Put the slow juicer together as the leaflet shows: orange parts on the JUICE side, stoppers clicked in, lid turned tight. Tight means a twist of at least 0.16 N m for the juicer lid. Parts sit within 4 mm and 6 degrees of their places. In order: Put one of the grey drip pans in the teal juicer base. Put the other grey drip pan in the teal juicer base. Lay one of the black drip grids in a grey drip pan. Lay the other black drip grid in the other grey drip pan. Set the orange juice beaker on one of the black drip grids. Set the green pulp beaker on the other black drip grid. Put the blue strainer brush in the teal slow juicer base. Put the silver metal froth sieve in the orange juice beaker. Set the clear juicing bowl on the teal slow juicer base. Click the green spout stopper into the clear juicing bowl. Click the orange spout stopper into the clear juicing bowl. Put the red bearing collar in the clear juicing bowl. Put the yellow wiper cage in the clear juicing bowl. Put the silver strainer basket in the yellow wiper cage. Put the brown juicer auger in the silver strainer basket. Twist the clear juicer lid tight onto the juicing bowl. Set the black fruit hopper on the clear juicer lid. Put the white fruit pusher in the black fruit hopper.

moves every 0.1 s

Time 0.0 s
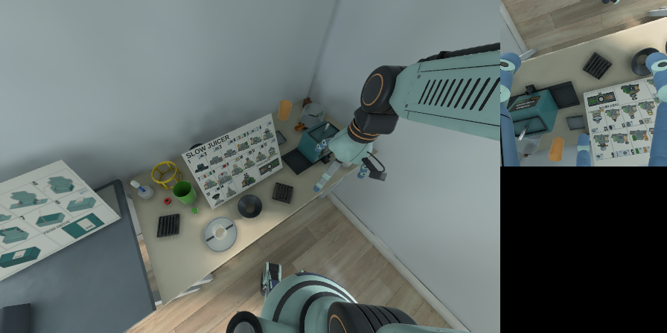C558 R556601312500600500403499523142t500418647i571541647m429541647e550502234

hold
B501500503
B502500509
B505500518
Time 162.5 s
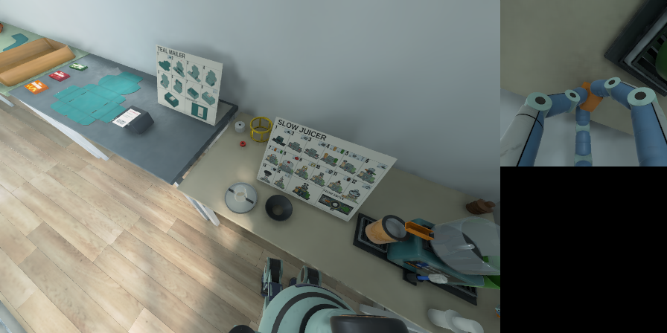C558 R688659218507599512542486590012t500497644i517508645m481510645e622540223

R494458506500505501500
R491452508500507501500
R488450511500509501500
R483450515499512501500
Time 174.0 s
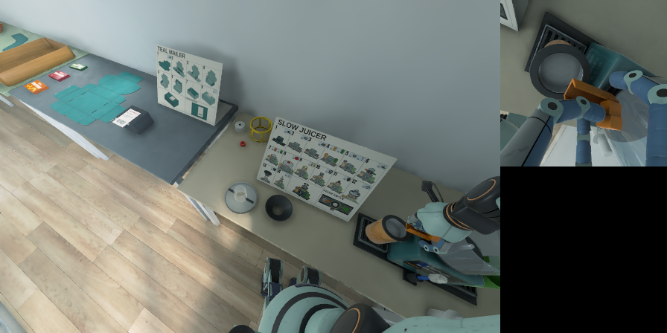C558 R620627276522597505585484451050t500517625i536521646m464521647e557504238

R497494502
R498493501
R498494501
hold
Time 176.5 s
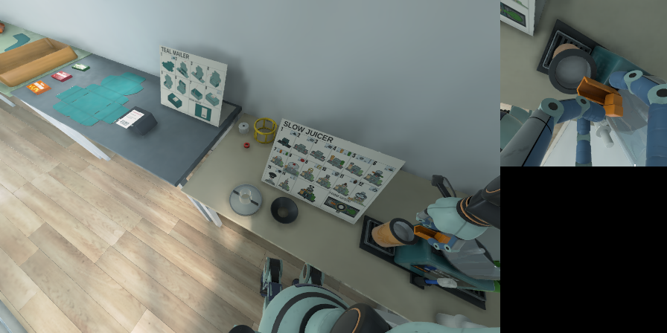C558 R621619276521598505586484451050t500517625i536521646m464521647e554503234

R511500495 B502511500
R511500495 B503512500
R511500494 B503512500
R513500494 B503513501
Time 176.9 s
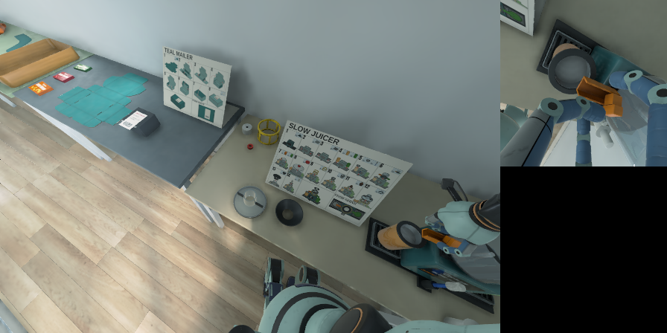C558 R626619274521598506586484451050t500517625i536521646m464521647e556504235

R514500493 B503514501
R513500493 B503515500
R513500493 B503515500
R514500493 B503515501
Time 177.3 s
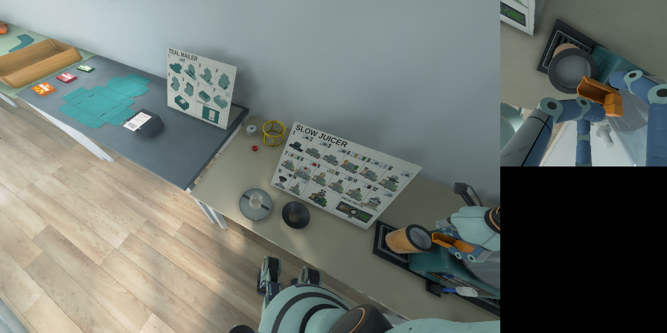C558 R632619270521598506586484451050t500517625i536521646m464521647e559504237

R516500493 B504516501
R516500493 B504516500
R515500493 B504517500
R515500492 B503517500
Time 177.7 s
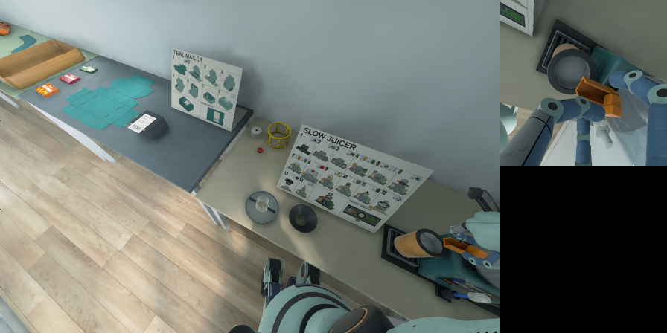C558 R639619267521598506586484451050t500517625i536521646m464521647e563505238

R515500492 B503516501
R516500492 B504516501
R516501492 B504516501
R515501493499501500500 B504516500
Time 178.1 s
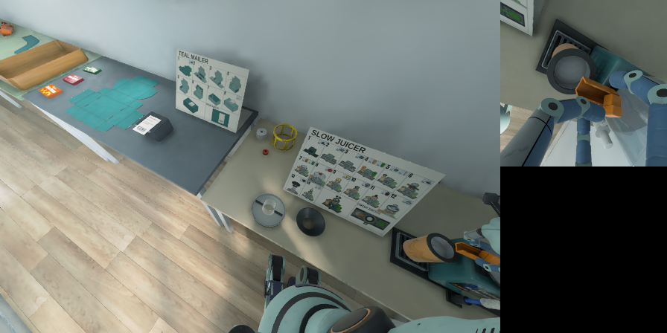C558 R646620264521598505586484451050t500517625i536521646m464521647e567506239

R514500493 B503516500
R514500493 B503516500
R514500493 B503515501
R513500494 B503514501
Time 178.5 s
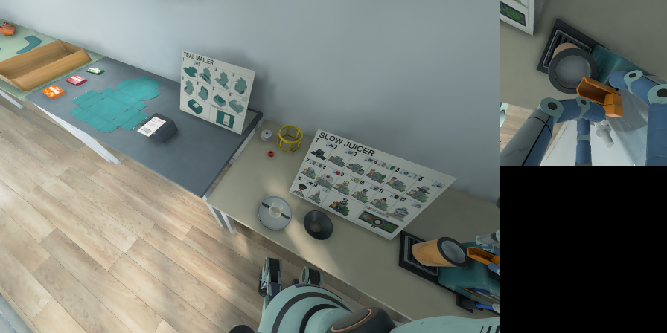C558 R652619261521598505585484450050t500517625i536521646m464521647e572507239

R514500493 B503514500
R513500493 B503513500
R511500494 B503512500
R511501495 B503512500
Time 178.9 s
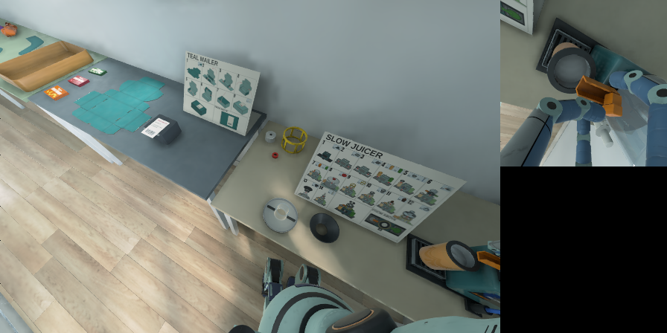C558 R657620258521598505585484450050t500517625i536521646m464521647e576509240

R510500496 B502511500
R509499496 B502510501
R508500495 B502508501
R507501496 B502507500
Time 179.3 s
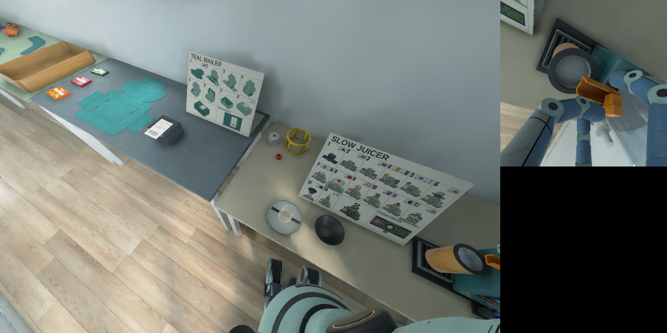C558 R661619256521598505585484450050t500517625i536521646m464521647e578510240

R507500497 B501507500
R505500497 B501506500
R503500498 B501504500
R504500499 B501503500
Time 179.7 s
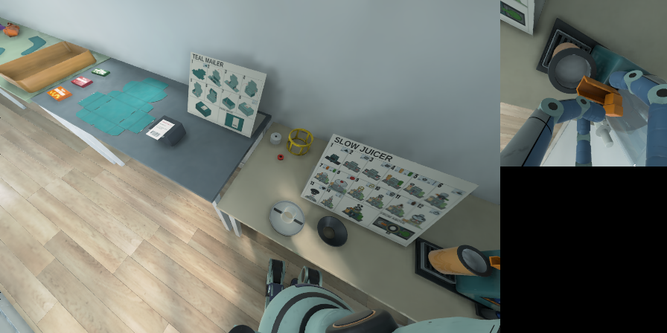C558 R663619255522598505585483450050t500517625i536521646m464521647e580510240

R503500499 B501502500
R501500499
hold
hold
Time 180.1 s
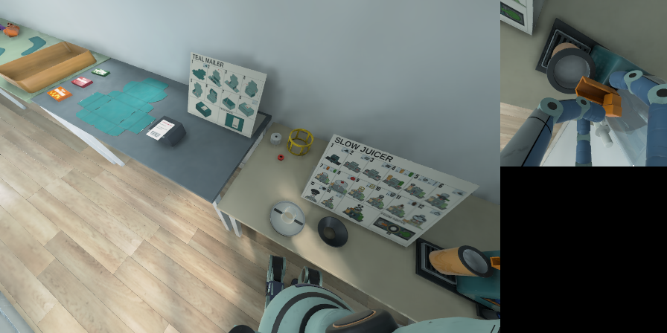C558 R664619255522598505585483450050t500517625i536521646m464521647e580510240

hold
hold
Ri491494500m510494500
hold
hold
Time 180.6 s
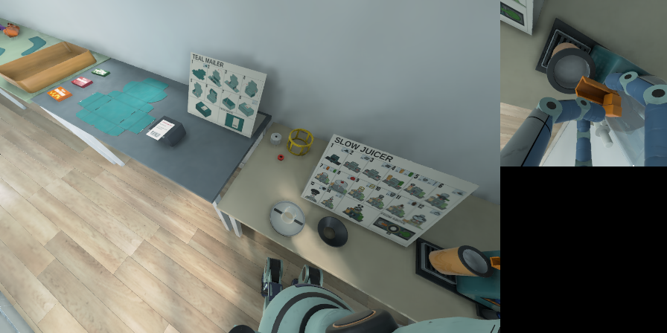C558 R664619255522598505585483450040t500517625i530517647m471517647e580510240

hold
hold
Ri499500500
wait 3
R500500499502500498500
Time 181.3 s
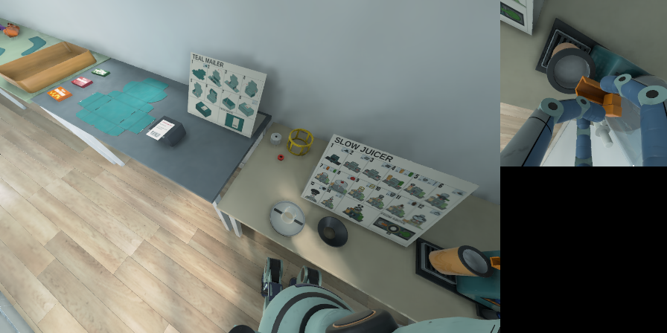C558 R664619255522598505585483450035t500517625i526515646m474515647e580510240

R500501499504500497500
R500501499506500496500
R500501498507500495500
R500501498507500494500
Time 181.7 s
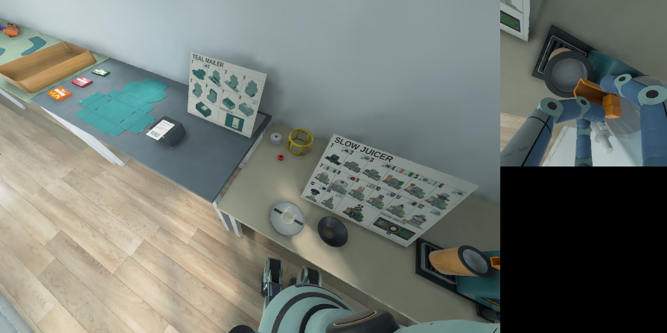C558 R664620255527595513584482449035t500517625i526515646m474515647e578509238

R500501498507501494500
R500501498507501494500
R501501497507501494500
R500501498506501494500
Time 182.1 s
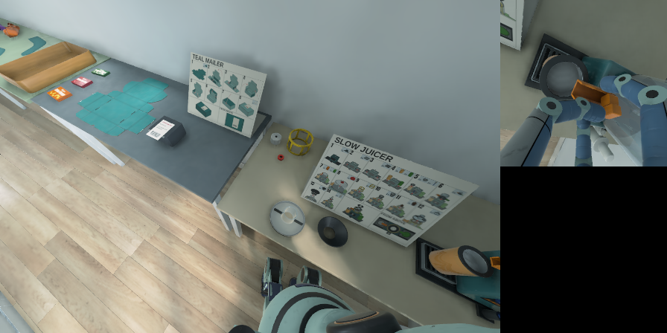C558 R665620254536591522582480446035t500517625i526515646m474515647e576508236

R500501497506501494500
R500502498507501494500
R500502498506501494500
R500502497506501494500
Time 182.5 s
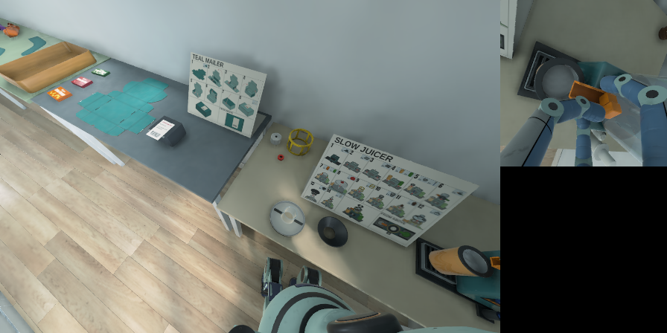C558 R665621253545584529579478443035t500517625i526515646m474515647e575508235

R500502497506502494500
R500502498506502493500
R500502498506502493500
R501502498505502493500
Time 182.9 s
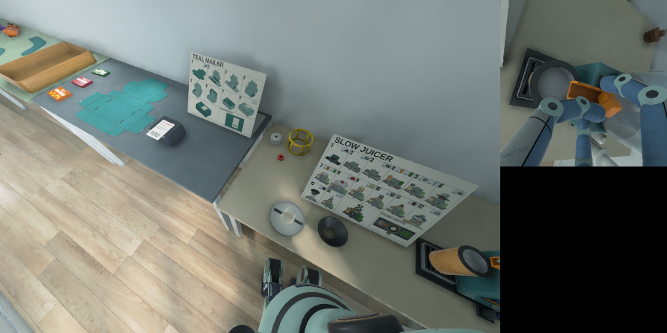C558 R665621252554577535575476438035t500517625i526515646m474515647e576508234

R501501498505503493500
R501501499505503493500
R501502499505503493500
R501502499504504493500
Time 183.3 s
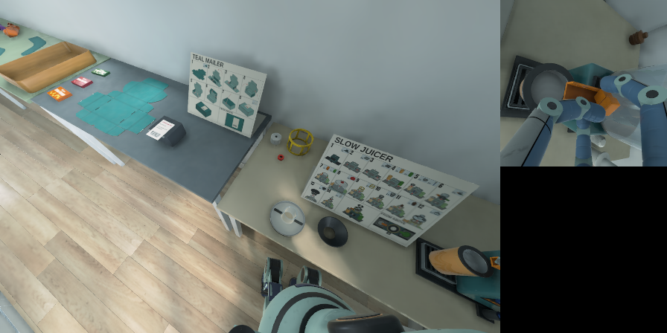C558 R666622252563568538569473433035t500517625i526515646m474515647e578508234

R501502498503505493500
R500502498502505495500
R501501498501505497500
hold
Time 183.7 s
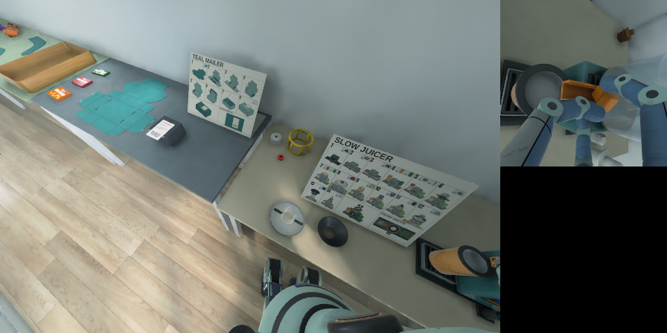C558 R667622251571561535562470427035t500517625i526515646m474515647e579509235

R500500499500501499500
hold
hold
R505500499500500498500
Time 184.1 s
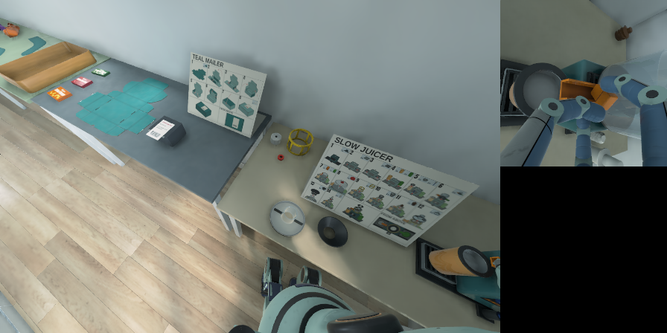C558 R667622250572561534561469427035t500517625i526515646m474515647e579509235

R510501496499500496500
R512502494498501495500
R510502495498501495500
R506501497
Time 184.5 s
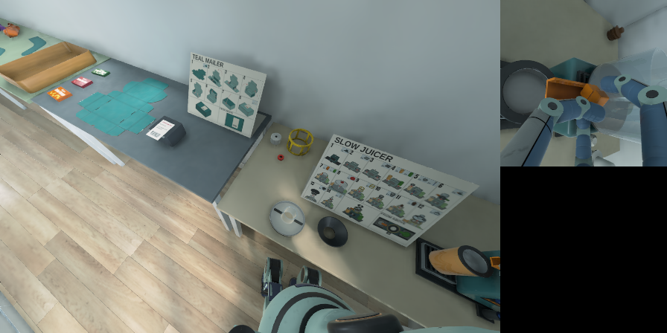C558 R671623248576557532558464427035t500517625i526515646m474515647e584511235

R502500499499500499500
hold
hold
Ri496498501m504498501
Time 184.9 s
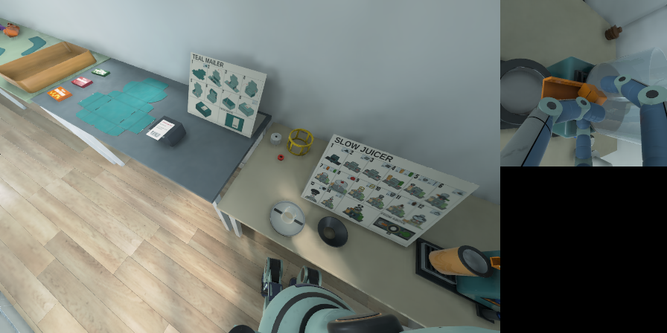C558 R672623248576556532558463427035t500517625i526515646m474515647e584511235

hold
Ri496498501m504498501
Ri496497501m505497501
Ri495497500m505497500
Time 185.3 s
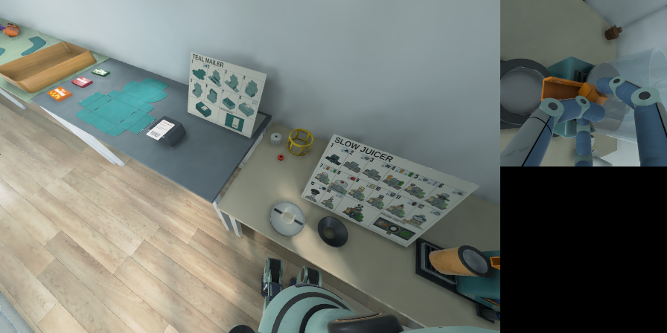C558 R672623248576556532558463427027t500517625i521512648m479512648e584511235

Ri494497500m506496499
Ri494496499m507496498
Ri493496499m508496498
Ri492497498
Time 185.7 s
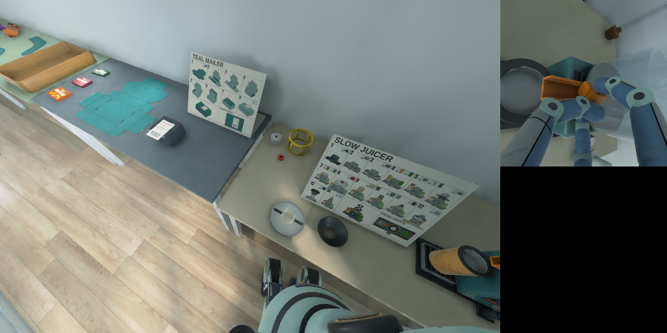C558 R672622248576556532558463427024t500517625i520510649m481509648e584511235

Rm506499498
hold
hold
R498494501500500501500m507499498
R496488503500499502500
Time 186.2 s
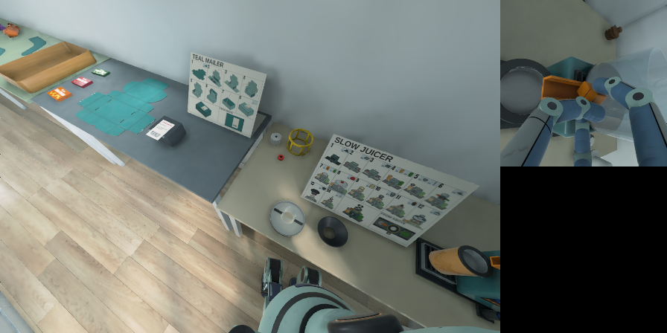C558 R671621248576557532558463427023t500517625i519509649m481509648e582510235

R496489504501498505500
R497493503501497507500
R498494502500496508500
R498495502498496508500
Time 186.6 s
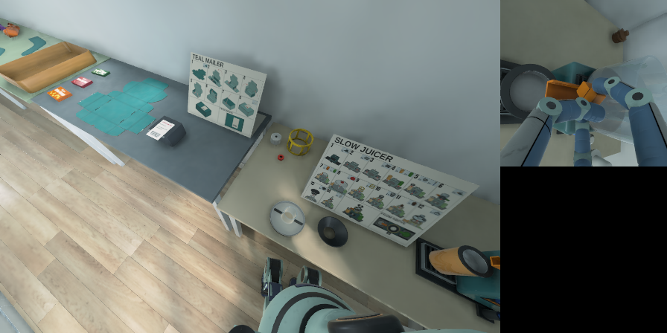C558 R670618250569563536564469430023t500517625i519509649m481509649e577508234

R499496502497496508500
R499497501497496508500
R499498501497496507500
R499498502496496507500
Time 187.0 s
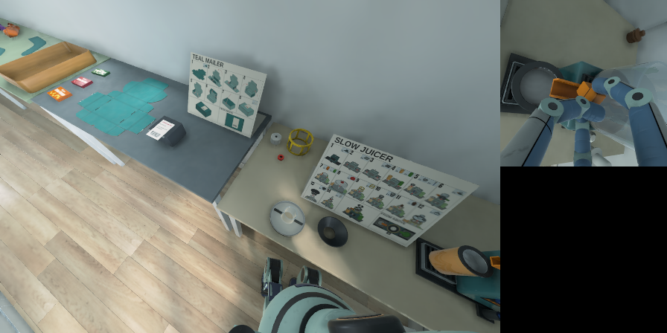C558 R669617250559572536572474435023t500517625i519509649m481509649e575507234

R499498502494497507500
R500498502493498506500
R500498502493498506500
R500498502493499506500
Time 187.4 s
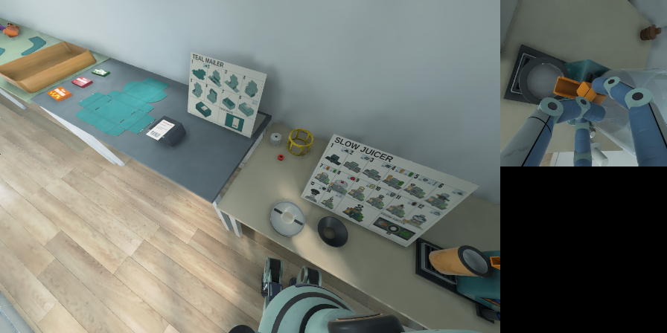C558 R668616251550581531577475441023t500517625i519509649m481509649e574507234

R501498502493499505500
R501499502493500505500
R500500502493500505500
R500499501492499504500
